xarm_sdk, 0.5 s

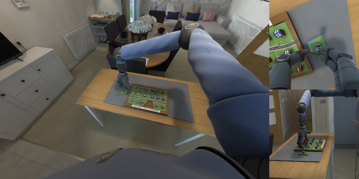R 729 88 82, -1 0 -100, 62 78 -1, 34, tips 0 -29 177, 15 28 178, -15 27 178. Base. Camera 135 -2 769, 63 -1 -77, -2 -100 0
arm.set_servo_cartesian([728.7, 88.2, 82.0, -179.7, -0.3, 141.4])
arm.set_gripper_position(190)
arm.move_thumb(0.0, -29.0, 176.5)
arm.move_index(15.2, 28.0, 178.1)
arm.move_middle(-15.2, 27.1, 177.8)
base.move(0.0, 0.0, 0.0)

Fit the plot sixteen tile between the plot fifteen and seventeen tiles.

arm.set_servo_cartesian([737.9, 99.7, 72.5, -180.1, 0.0, 136.8])
arm.set_gripper_position(189)
arm.move_thumb(0.0, -29.3, 176.3)
arm.move_index(15.2, 27.6, 177.9)
arm.move_middle(-15.2, 26.9, 177.8)
base.move(0.1, 0.0, 0.0)
